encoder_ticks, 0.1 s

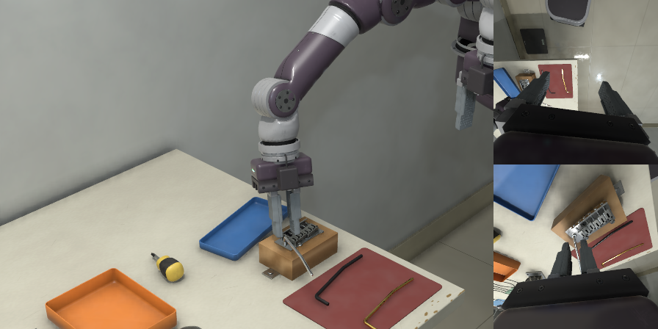R joints -5 65 13 46 18 51 -77, 628 -81 82, 8 25 -97, -95 31 0, 20. L joints -10 7 13 110 0 50 10, 394 128 280, 0 0 -100, 0 100 0, 94. Torso joints 753. Camera 1310 887 849, -47 -74 -48, -84 54 -2
1986,2790,2194,2571,2252,2630,1170,20,1930,2130,2193,3297,2047,2620,2166,94,753

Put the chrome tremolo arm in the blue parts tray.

1985,2804,2197,2564,2255,2618,1166,20,1930,2130,2193,3297,2048,2620,2166,94,753
